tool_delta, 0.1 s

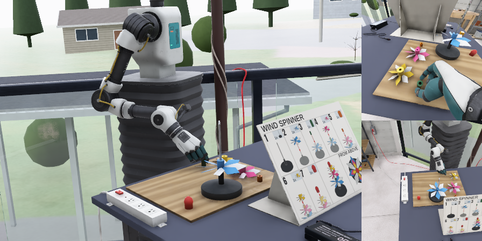R 56 554 1624, 44 86 25, 49 0 -87, 14, tips 15 27 124, 15 69 125, 6 43 74, -10 40 65, -21 39 59. Base. Camera 595, -1 24 97, 100 6 0

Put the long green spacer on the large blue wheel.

R497499505500500500496t500502501i500498501m500500500r500500501l500500501 B500500500
